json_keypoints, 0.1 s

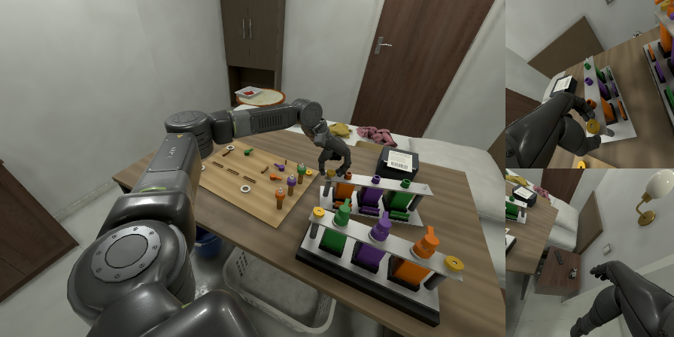R 364 -334 1191, 0 0 -100, 100 0 0, 96, tips 15 -12 123, 21 106 124, 4 106 125, -13 107 122, -28 104 102. L 558 352 968, 0 0 -100, -81 59 0, 34, tips 15 -22 124, 24 -71 125, 6 -71 126, -10 -40 66, -22 -39 59. Base. Head 54 37. Camera 61 71 1400, 45 65 -62, 81 -59 -3
{"right": {"points": [364.6, -334.6, 1310.7, 306.3, -334.4, 1190.8, 422.3, -334.4, 1190.6], "thumb": [15.0, -12.1, 123.1], "index": [21.1, 105.7, 124.2], "middle": [4.0, 106.3, 125.3], "ring": [-12.5, 106.7, 121.6], "little": [-28.1, 104.4, 102.2]}, "left": {"points": [558.4, 351.6, 1088.1, 536.6, 367.3, 968.1, 580.2, 335.8, 968.1], "thumb": [15.4, -22.3, 124.5], "index": [23.5, -71.2, 125.4], "middle": [6.5, -71.0, 125.6], "ring": [-10.0, -40.2, 66.1], "little": [-21.7, -39.4, 58.6]}, "base": [0.0, 0.0, 0.000], "head": [0.942, 0.647]}

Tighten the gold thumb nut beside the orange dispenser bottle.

{"right": {"points": [364.5, -334.7, 1310.7, 306.2, -334.4, 1190.9, 422.2, -334.4, 1190.6], "thumb": [14.9, -12.0, 123.1]}, "left": {"points": [558.7, 351.9, 1087.3, 533.5, 361.3, 967.3, 583.9, 342.1, 967.3], "thumb": [15.2, -22.4, 124.4], "index": [23.5, -71.5, 125.5], "middle": [6.5, -70.9, 125.7], "ring": [-10.1, -40.7, 66.2], "little": [-20.7, -39.4, 59.6]}}
